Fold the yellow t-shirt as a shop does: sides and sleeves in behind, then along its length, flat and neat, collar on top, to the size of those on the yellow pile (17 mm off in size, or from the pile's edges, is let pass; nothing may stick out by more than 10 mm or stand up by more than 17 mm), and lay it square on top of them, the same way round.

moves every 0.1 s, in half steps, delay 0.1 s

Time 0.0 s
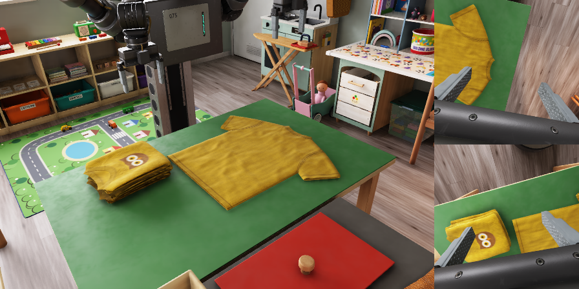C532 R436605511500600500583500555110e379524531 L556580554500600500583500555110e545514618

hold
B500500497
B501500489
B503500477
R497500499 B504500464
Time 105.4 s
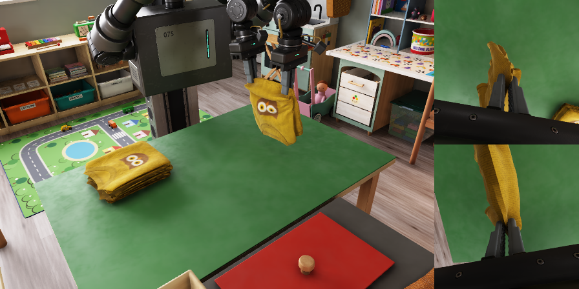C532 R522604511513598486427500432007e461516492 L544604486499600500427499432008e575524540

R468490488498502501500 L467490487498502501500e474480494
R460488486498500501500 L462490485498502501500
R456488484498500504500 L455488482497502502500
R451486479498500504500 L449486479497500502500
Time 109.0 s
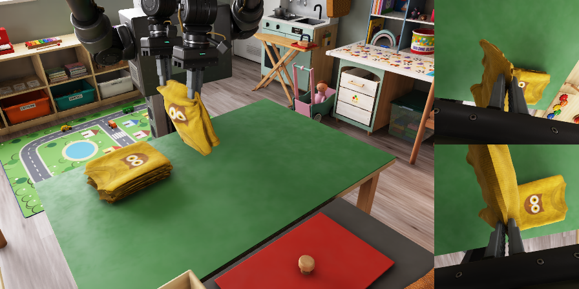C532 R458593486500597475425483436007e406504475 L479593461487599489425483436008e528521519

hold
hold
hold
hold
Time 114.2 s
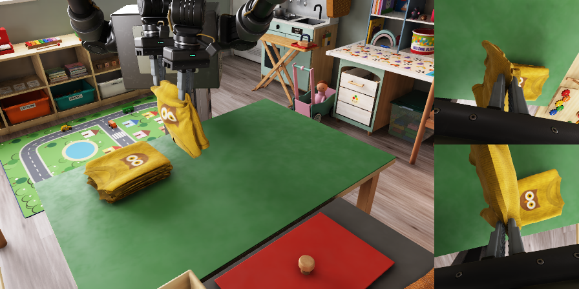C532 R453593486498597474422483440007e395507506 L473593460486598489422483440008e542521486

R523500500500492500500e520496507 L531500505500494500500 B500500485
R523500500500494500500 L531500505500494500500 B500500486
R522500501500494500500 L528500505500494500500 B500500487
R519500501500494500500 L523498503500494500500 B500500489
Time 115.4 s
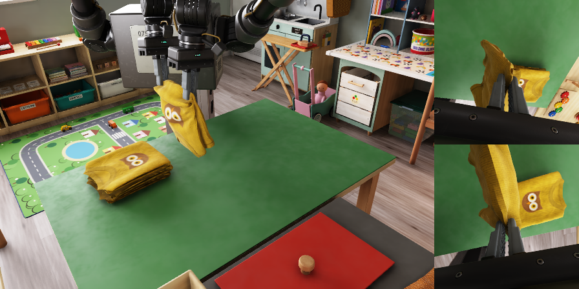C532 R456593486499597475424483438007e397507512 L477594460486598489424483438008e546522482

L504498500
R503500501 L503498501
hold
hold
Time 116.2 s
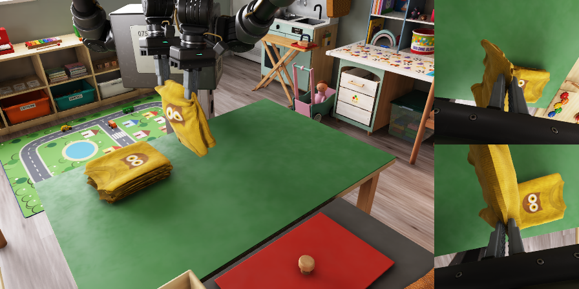C532 R456593486499597474424482437007e398507512 L477593461487599489424483437008e547522482

hold
hold
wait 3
R493500500 L493500500
R486498499 L486500499498500501500e489488504
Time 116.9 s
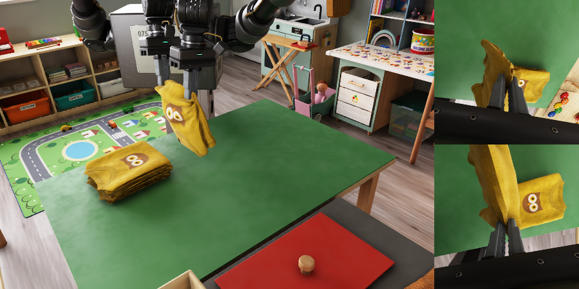C532 R456593486499597474424482437007e398507512 L477593461487599489424483437008e547522482

R477498497 L477500497e482484505
R472498495498500501500 L474498494498500501500e478482506
R469500495 L468498493498500501500
R466498492498500504500 L466498492498500504500
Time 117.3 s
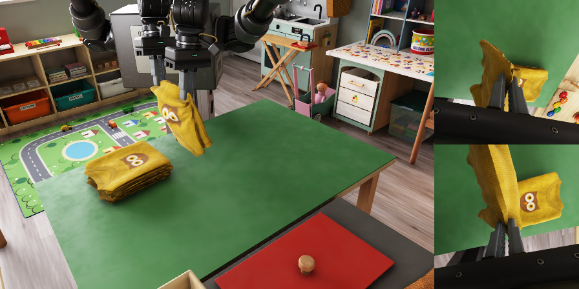C532 R453593485499596474424482437007e394507512 L474593460486598489424482437008e543520483

R462498490 L460500491498502504500
R456498488498502504500 L455498486498502504500
R451500487498502504500 L450498485498500504500
R445500485498500504500 L444498483496500505500
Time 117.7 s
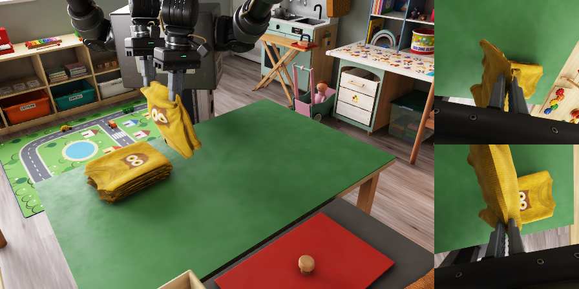C532 R445593483497596473424480438007e389506512 L466593458484598487424480438008e537519481

R443498482498500504500 L443498482496500505500
R442498480496502505500 L442498480496502505500
R441498478496502505500 L440498476496502505500
R441498478496500505500 L440500476496500505500e448498493
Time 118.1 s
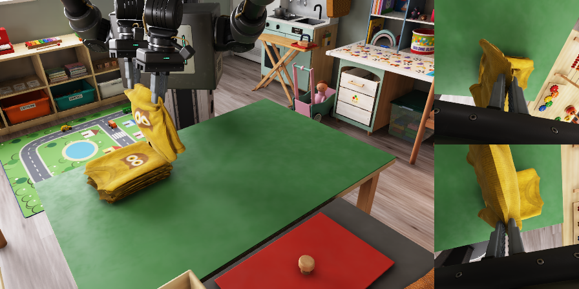C532 R434593480494595471424477439007e381506512 L455593454482597485425477439007e528520479

R442498475496500505500 L442498475496500505500
R442498475496502505500 L442498475496500505500
R444498474498502504500e464502509 L443498473496502505500
R445500472498502504500e464502509 L445500472496502505500
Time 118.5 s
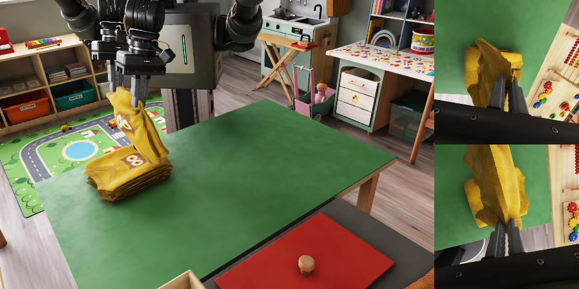C532 R423593475491594468425473440007e373507512 L443593449479596483425473439007e518520477

R445500472496500505500 L444500470496502505500
R445500472496500505500 L445500472496500505500
R445500472496500505500e472498511 L444500470496500505500
R446500471496502505500e479490519 L444500470496500505500
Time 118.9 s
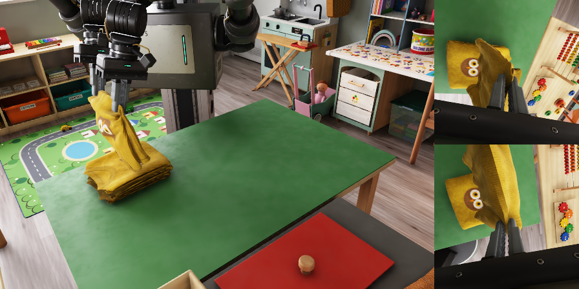C532 R412593470489594466425470441007e365508514 L432593444476595481425470441007e508522476

R446498471496502505500e479492516 L445500469496500505500
R447500468496502505500e474502508 L445500469496502505500
R446502466e471508503 L447502468496502505500
R446506466498500504500e472512500 L447504468496500505500
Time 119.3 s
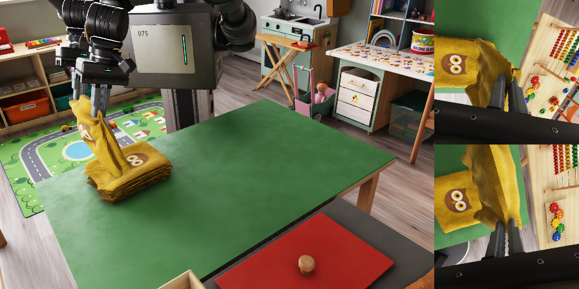C532 R401593464486592464426466442007e360507516 L422593438474594479426467442007e497524476

R447506468496500505500 L448506465496500505500
R450506469497502506500 L448508465496500505500
R452510468496502505500 L449512467496502505500
R452516468496502505500 L452516468496500505500
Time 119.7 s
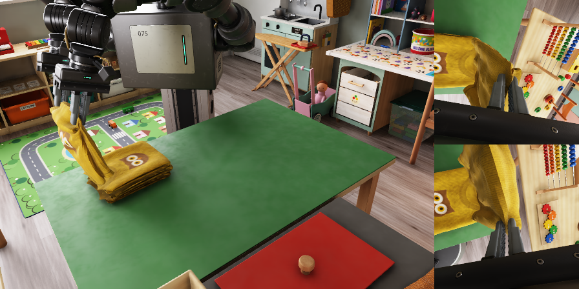C532 R391594457483591463427463443006e355510516 L411594431471593478427463443007e486528477

R457526469496500505500 L456524468496500505500
R464532472 L462532473496500505500
R476538482498500504500 L473540481496502505500
R484540488498502504500e487532477 L486542487
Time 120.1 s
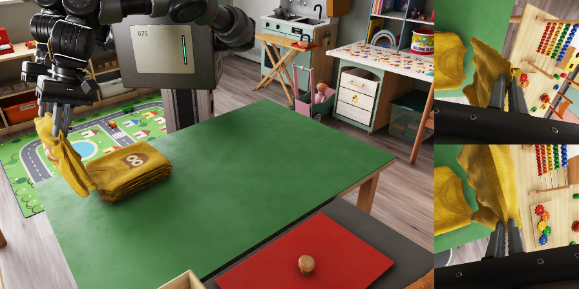C532 R382599451481590461427460444006e351514514 L402599425468592476427460444007e477534477

R495542496498502504500e493530476 L493540492498500504500
R498538497497500502500e498524480 L498536497498500504500
R500534500497500502500 L499532498
R501528502497500502500 L500528500497500502500
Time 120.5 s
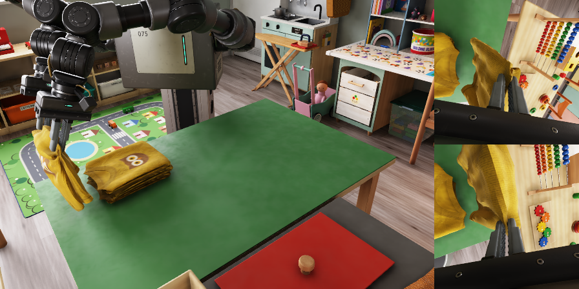C532 R380607449479589460428458445006e350520509 L400607423466591475428458445007e476540475

R501522502 L498524501
R500518500 L500518500
R500510500 L500510500
hold
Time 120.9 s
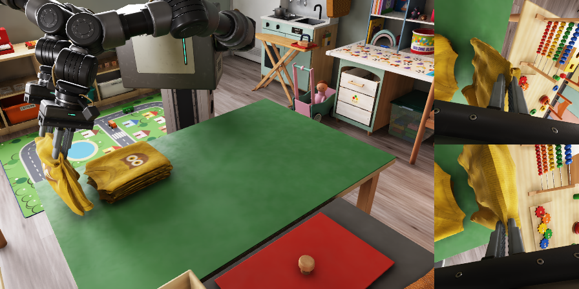C532 R380612449478588459428457446006e350522507 L400612423466590473428457446007e477543473

hold
hold
hold
hold
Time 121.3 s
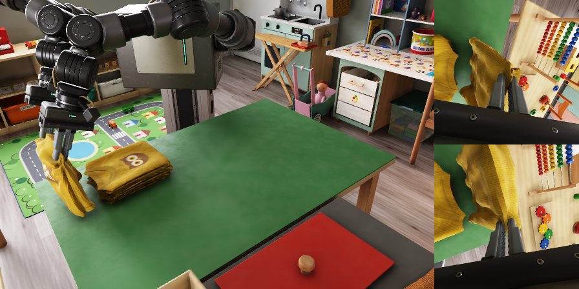C532 R380612449478588459428457446006e350522507 L400612423466590473428457446007e477543473

hold
hold
hold
hold
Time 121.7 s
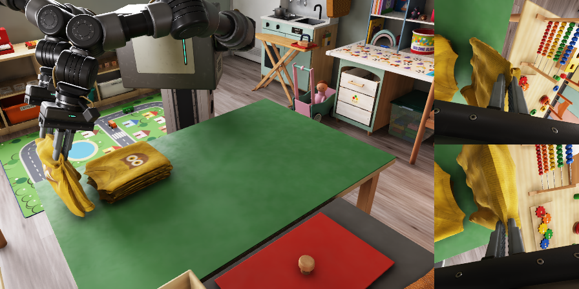C532 R380612449478588459428457446006e350522507 L400612423466590473428457446007e477543473

hold
R500500500
hold
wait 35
R502500503501502502500 L504500502501502502500
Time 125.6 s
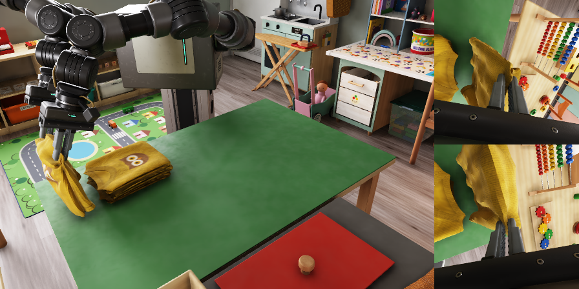C532 R380612449478588459428457446006e350522507 L400612423466590473428457446007e477543473

R506500506 L507500505
R508500507 L508500507499502503500
R511500507 L509500508
R510500510 L510500510
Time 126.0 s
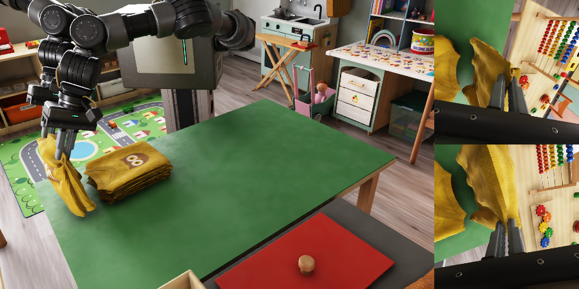C532 R381613450477588459428456446006e351522506 L401613424464590474428456446007e480543472

R513502511498500501500 L513500511
R515502514 L516500512
R518502515499500503500 L518502515
R519500517 L519502517499500503500
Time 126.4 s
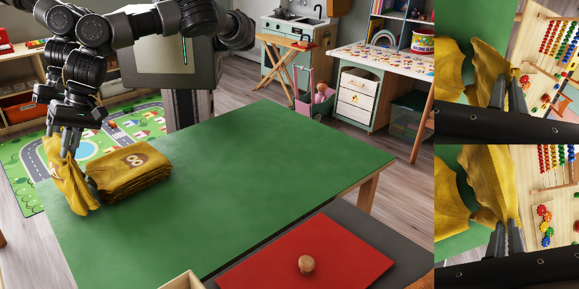C532 R383613453477588459428456446006e353522506 L403613426464590474428456446007e484542471

R521502516 L520502519
R522502518 L522502518
R523502519498500501500 L523502519
R524502521 L524502521498500501500
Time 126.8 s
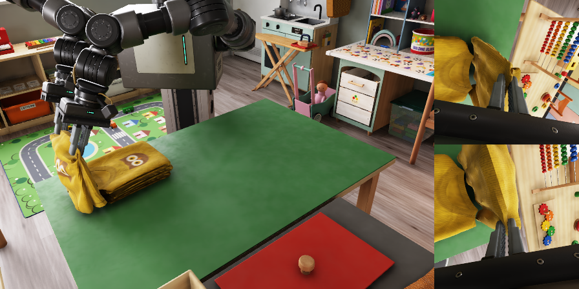C532 R387613456476588459429455446006e357521505 L407613430463589473429455446007e490541469

R526502522499500503500 L526502522
R526502522 L528502521
R526502522 L528502521
R525504523498500501500 L525504520499500503500
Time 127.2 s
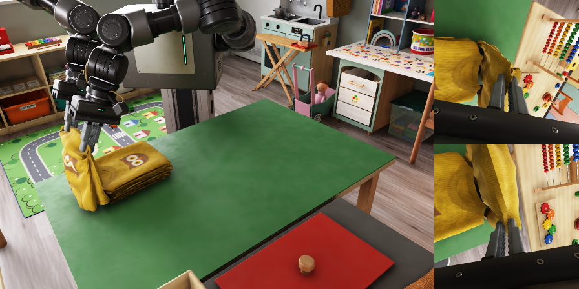C532 R393614460475587458429454447006e362519504 L413614434463589473429454447007e496540468

R525506523 L525504523
R526506522 L525506523
R525506520499500503500e537492497 L525506520498500501500
R525508520e539492496 L525508520
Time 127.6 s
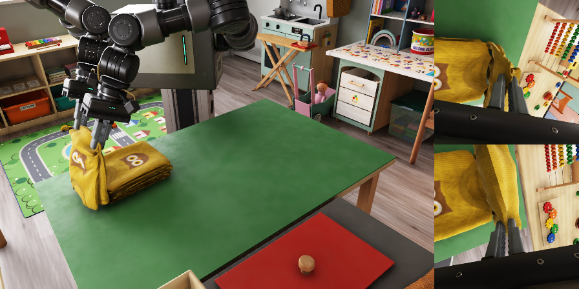C532 R398615465474587457430453447006e369518503 L418615438462588472430453447007e504539467

R524510521e539492496 L525508520
R524510521e542488501 L524510521499500503500
R523512519498500501500e550484506 L523514519
R523514519e549490504 L523516519
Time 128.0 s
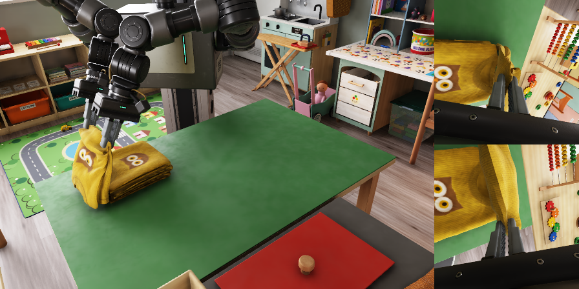C532 R402617468473586457430452447006e375517503 L422617442461587471430451447007e508539466

R523516519498500501500 L524516518498500501500
R522516518 L522518518
R522520518499500503500 L520520519
R520520519 L520520519
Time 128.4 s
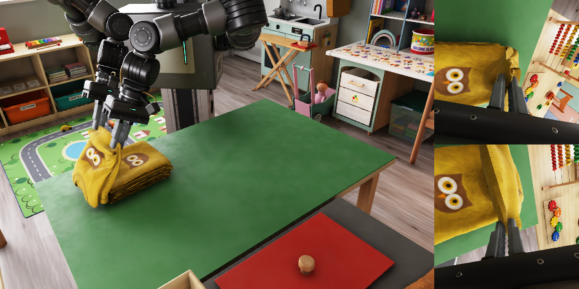C532 R407620472473586456430451448006e384516503 L427620446460587471431451448007e513541465

R520522519 L522520518498500501500
R519520517 L521520516
R519522517498500501500 L518522515499500503500
R518522515 L518524515499500503500
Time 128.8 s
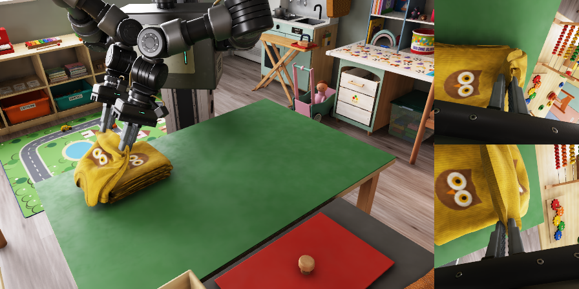C532 R410624475472585456431450448006e391518501 L431624449460587470431450448007e516543465

R520524514 L518524515
R520524514499500503500 L518522515498500501500
R518524515 L516524516498500501500
R515524514 L516524516e512508498
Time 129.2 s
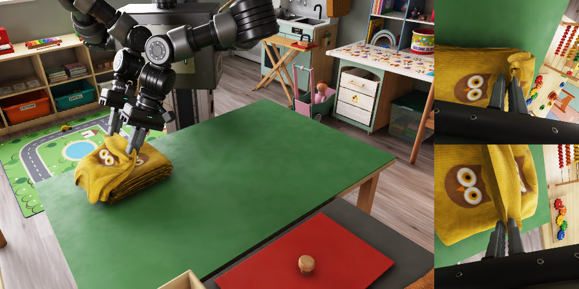C532 R414629478471584455432449448006e399522499 L434629452459586469431449448007e519546463

R515524514498500501500 L517524513498500501500
R515522514 L516522512498500501500
R514520513 L514520513
R513516511 L513516511499500503500
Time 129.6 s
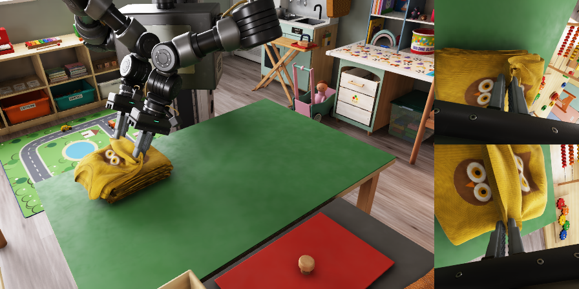C532 R417634481470584454432448449006e406526498 L437634454458585469432448449007e521549463

R513516511 L513516511
R511512512498500501500 L513514511
R511510512e520518495 L512510509
R510508510e511522491 L510508510
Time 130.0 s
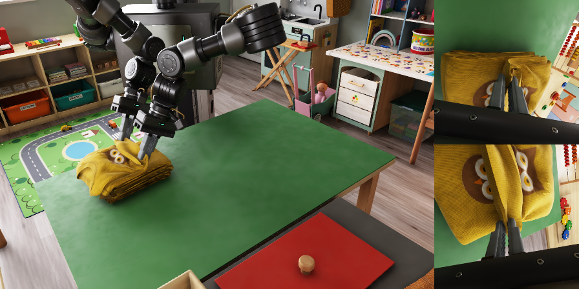C532 R420637483470583454432447449006e411529497 L440637456457585469432447449007e523551462

R509508508e505522488 L509506508
R508506507e503522489 L507506508
R507504505e501518490 L507504505
Re500510496 L505504504498500501500
